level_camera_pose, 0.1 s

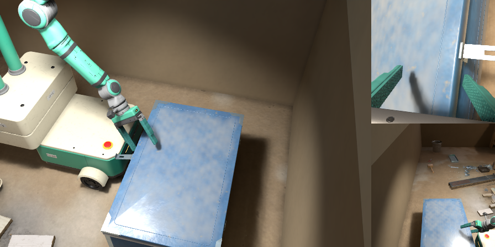R -182 1196 944, 47 77 -43, -79 59 19, 116. Camera 1503, 0 75 66, 100 0 0
R455799486547577457421559519116

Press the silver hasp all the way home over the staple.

R449794482547577457421559519116
